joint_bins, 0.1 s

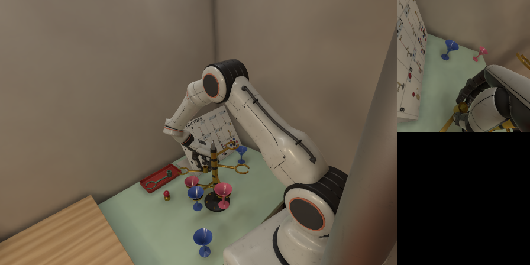R joints -7 47 87 -55 80 114, 645 -41 119, 3 4 -100, -35 -93 -5, 18, tips 22 47 176, 33 85 178, 9 86 178, -14 58 84, -30 58 76. Torso joints 576. Base. Camera -106 367 790, 78 -41 -48, -51 -86 -9

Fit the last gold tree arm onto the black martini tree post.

127 125 121 128 147 127 6 128 128 128 128 128 128 128 128 128 128 128 127 128 128 127 128 128 128 128
